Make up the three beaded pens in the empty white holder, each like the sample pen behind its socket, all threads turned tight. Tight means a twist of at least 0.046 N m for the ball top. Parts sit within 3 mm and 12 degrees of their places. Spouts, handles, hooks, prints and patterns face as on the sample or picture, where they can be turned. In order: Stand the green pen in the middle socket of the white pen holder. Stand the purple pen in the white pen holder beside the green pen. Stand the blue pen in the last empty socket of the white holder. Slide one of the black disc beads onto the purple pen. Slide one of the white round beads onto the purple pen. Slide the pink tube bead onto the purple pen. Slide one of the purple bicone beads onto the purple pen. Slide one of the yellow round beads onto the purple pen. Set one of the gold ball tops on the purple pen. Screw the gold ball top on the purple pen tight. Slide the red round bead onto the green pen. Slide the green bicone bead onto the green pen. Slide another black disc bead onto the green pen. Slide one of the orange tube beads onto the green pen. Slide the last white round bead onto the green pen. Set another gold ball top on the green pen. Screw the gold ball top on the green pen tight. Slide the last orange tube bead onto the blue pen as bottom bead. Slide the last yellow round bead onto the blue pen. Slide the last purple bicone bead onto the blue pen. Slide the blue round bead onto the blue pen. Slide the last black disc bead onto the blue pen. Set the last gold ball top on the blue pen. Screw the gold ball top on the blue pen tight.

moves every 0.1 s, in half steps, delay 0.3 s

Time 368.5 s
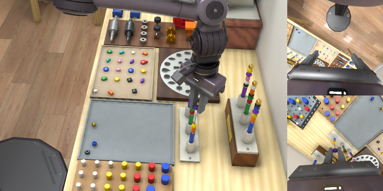C544 R540690431500600499429500570016e467604433 L431632524500600500457500590110e376540579

R494514501
R495518503
R494524501
R494526499
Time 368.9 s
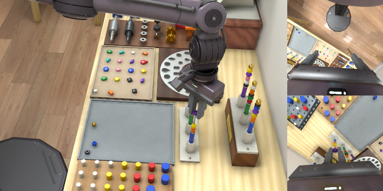C544 R540694430500600500429500570016e467606433 L431632524500600500457500590110e376540579

R494526501
R494522501
R492514502
R492506502
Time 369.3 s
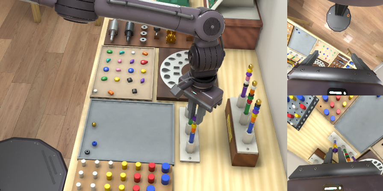C544 R540701430500600500429500570016e468610435 L431632524500600500457500590110e376540579

hold
hold
R494498501
hold
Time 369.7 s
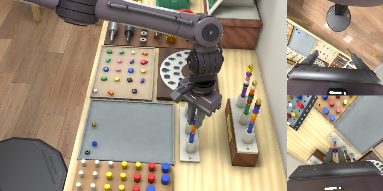C544 R540702430500600500429500570016e468611435 L431632524500600500457500590110e376540579

hold
hold
R494498501500500500510
R494498501500500500509
hold
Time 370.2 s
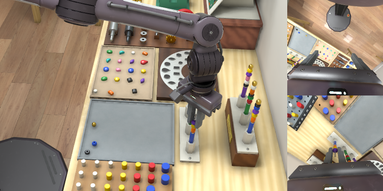C544 R540702430500600500429500570016e468611435 L431632524500600500457500590110e376540579

hold
hold
hold
R492494502
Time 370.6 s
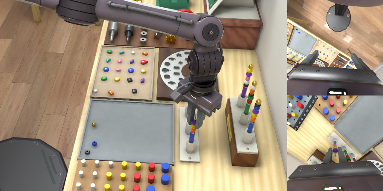C544 R540702430500600500429500570025e468611436 L431632524500600500457500590110e376540579

R492478502
R490458500
R478442503
R460444503
R431480504
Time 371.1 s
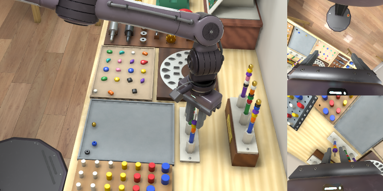C544 R540699430500600500429500570025e467609433 L431632524500600500457500590110e376540579

R407522505
R397540508
R397544509
R397544509
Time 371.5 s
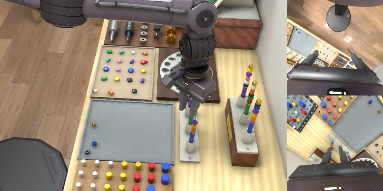C544 R529693431500600499429500571025e457605414 L431632524500600500457500590110e376540579

R397542509
R397542509
R399542507
R399542505
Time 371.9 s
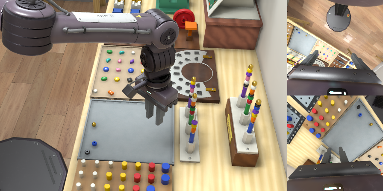C544 R504704432500600499429501571025e443608400 L431632524500600500457500590110e376540579

R399544507
R403546506
R413548506
R442544505
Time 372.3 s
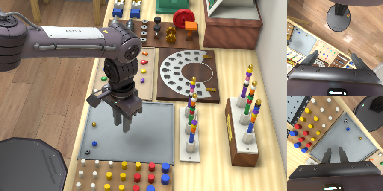C544 R482714434500600499429500570025e432609393 L431632524500600500457500590110e376540579

R470536503
R488520501
R496506501
hold
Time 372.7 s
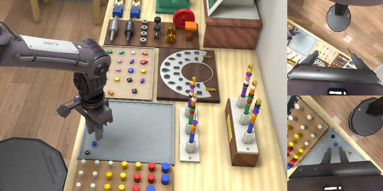C544 R469724435500600499429500570025e429610391 L431632524500600500457500590110e376540579

hold
R496498501
hold
hold
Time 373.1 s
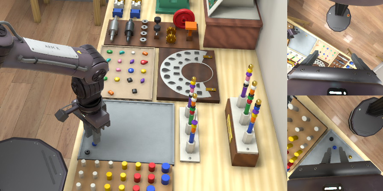C544 R468725435500600500429500570025e429610392 L431632524500600500457500590110e376540579

hold
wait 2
R502498501
hold
hold
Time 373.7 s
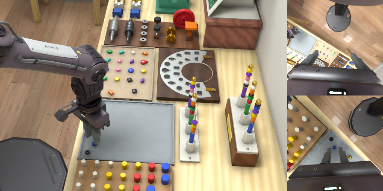C544 R468725435499600500429500570025e429610392 L431632524500600500457500590110e376540579

hold
R500510498500500498500
R501522498
R502528500
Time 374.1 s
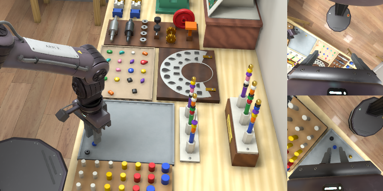C544 R469725435499600500429500570025e429610392 L431632524500600500457500590110e376540579

R498526500
R498514500
hold
hold
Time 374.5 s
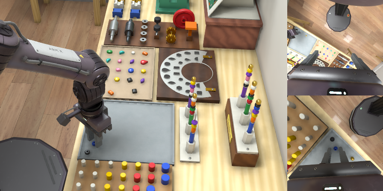C544 R470731434500600500429500570025e433611394 L431632524500600500457500590110e376540579

R496498501500502500485
hold
hold
hold
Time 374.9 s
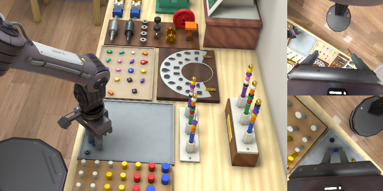C544 R470732434500600500429500571025e433611394 L431632524500600500457500590110e376540579

hold
hold
hold
hold
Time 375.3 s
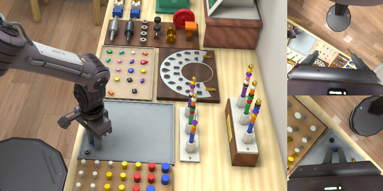C544 R470732434500600500430500571014e433611394 L431632524500600500457500590110e376540579

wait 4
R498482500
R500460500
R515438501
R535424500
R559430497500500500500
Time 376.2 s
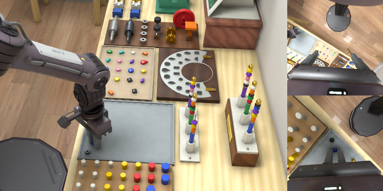C544 R470728434500600500430500571014e431610392 L431632524500600500457500590110e376540579

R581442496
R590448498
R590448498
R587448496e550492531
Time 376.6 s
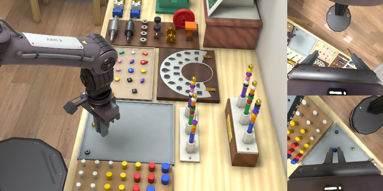C544 R480714434500600500429500571014e431609393 L431632524500600500457500590110e376540579

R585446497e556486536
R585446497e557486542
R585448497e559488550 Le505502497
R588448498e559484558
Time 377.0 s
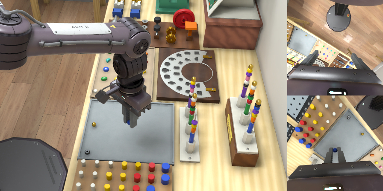C544 R501703433500600500430500571015e442608399 L431632524500600500457500590110e377539579

R588452498e564478571
R589462496e568474591
R587474496e567476603
R569482496e555494602
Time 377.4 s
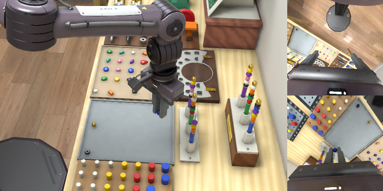C544 R524691432500600500429500571014e455604412 L431632524500600500457500590110e377539579

R544490496e537510580
R518498498
hold
hold
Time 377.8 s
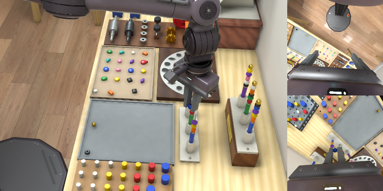C544 R539687431500600500429500571014e466601431 L431632524500600500457500590110e376540579

hold
R494498501
hold
hold
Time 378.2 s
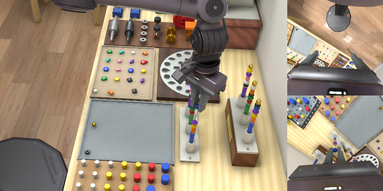C544 R541687431500600500429500571014e467602432 L431632523500600500457500590110e376540579

hold
hold
hold
R492496500
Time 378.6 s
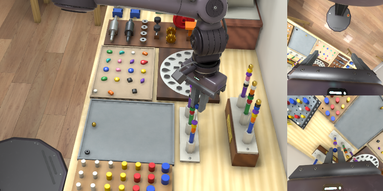C544 R541687431500600500429500571014e467602433 L431632524500600500457500590110e376540579

R490496500
hold
hold
hold
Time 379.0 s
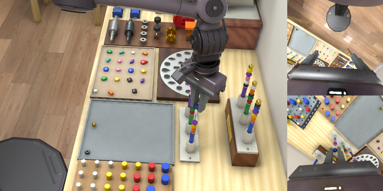C544 R540687431500600500429500571014e466601431 L431632524500600500457500590110e376540579

R494508501
R494520501
R494520501
R496516501
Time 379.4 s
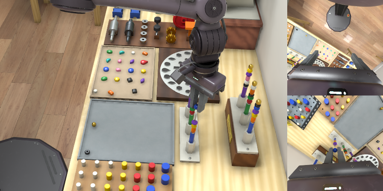C544 R540687431500600500429500571014e466602431 L431632524500600500457500590110e376540579

R494514501
R494514501
R494518501
R494522501
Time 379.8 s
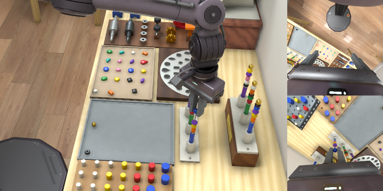C544 R540692431500600500430500571014e467604432 L431632524500600500457500590110e376540579

R494520501
R496514501
R494508501
hold
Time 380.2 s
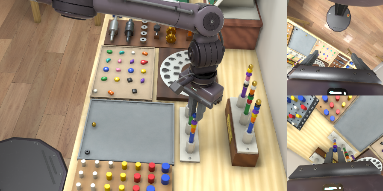C544 R540697431500600500429500571014e467607433 L431632524500600500457500590110e376540579

hold
hold
hold
R494498499500500500511
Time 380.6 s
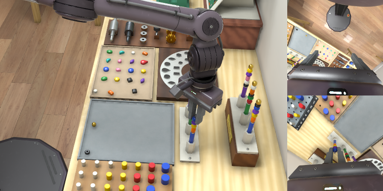C544 R540699431500600500429500571014e467608433 L431632524500600500457500590110e376540579

hold
hold
hold
hold
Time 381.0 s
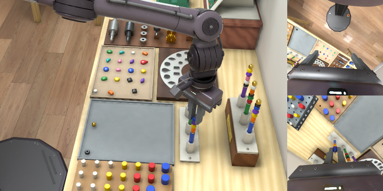C544 R540699431500600500429500571014e467608433 L431632524500600500457500590110e376540579

hold
R494486501
R494468501
R480460501500500500496
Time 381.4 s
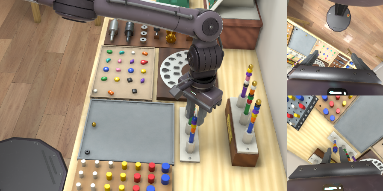C544 R540699430500600500429500571025e467608433 L431632524500600500457500590110e376540579

R453464501500502500500
R428484498
R409516497500502500500
R399536497500504500500e441510423
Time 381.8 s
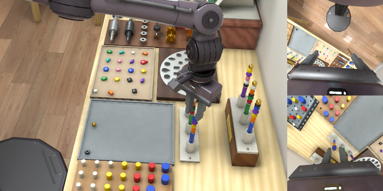C544 R534692431500600500430501571025e463603425 L431632524500600500457500590110e376540579

R395540500500504500500e439512432
R398540501502504500500e437516441
R397542499502504501500
R397542499500504502500
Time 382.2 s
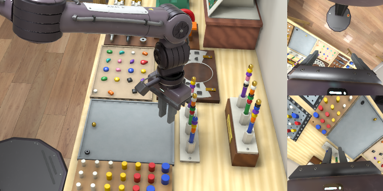C544 R515698429501600499432501573021e449604405 L431632523500600500457500590110e377539579

R397542497
R397540497500504500500
R397540497
R401544498502504500500
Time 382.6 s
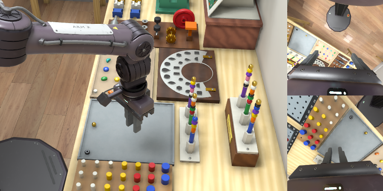C544 R490709429500600499434501575021e434608394 L431632524500600500457500590110e377540579

R405548497
R426546499500502500500
R455540500
R480528501e515494505
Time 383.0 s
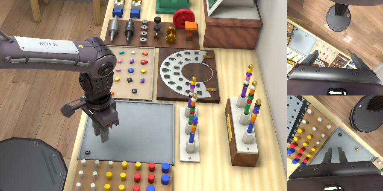C544 R471719428501600500436500577021e421610388 L431632524500600500457500590110e377540579

R494512499
hold
hold
hold
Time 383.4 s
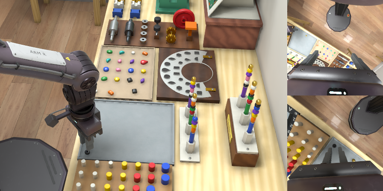C544 R465725428500600500437501577021e421609389 L431632524500600500457500590110e377540579

hold
hold
hold
hold
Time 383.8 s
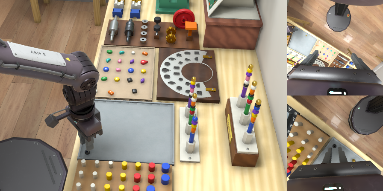C544 R465725428501600500437500577021e421609388 L431632524500600500457500590110e377540579

hold
R500500502
hold
hold
R500510500
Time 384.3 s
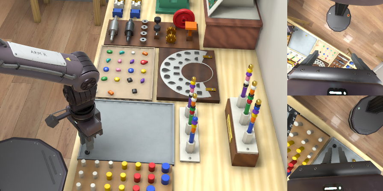C544 R465725428501600500437500577021e422609389 L431632524500600500457500590110e377540579

R502524500
R500528502
R500526502500502500500
R498514500
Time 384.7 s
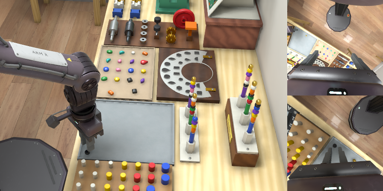C544 R466728428500600500437500577021e424609390 L431632524500600500457500590110e377540579

hold
hold
R498498500500500500489
hold
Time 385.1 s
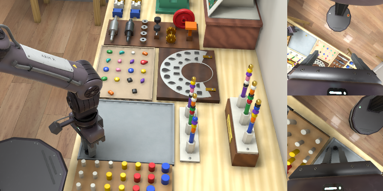C544 R466732428500600500437500578021e427610391 L431632524500600500457500590110e377540579

hold
hold
hold
hold
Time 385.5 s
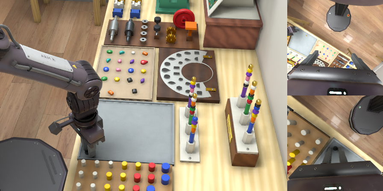C544 R466732428500600500437500578016e427610391 L431632524500600500457500590110e377540579

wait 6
R496480501
R500458502
R519436502
R542424505
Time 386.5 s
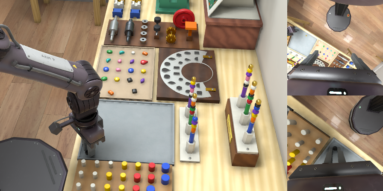C544 R466729428500600500437500578014e426609390 L431632524500600500457500590110e377540579

R567432505
R588442506
R594448507
R596450506
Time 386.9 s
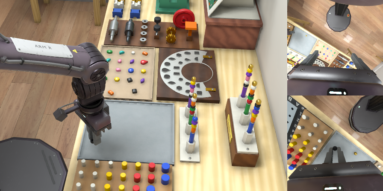C544 R475716428500600500437500578014e424609390 L431632524500600500457500590110e377540579

R594448507
R592446507
R590448506
R592450507
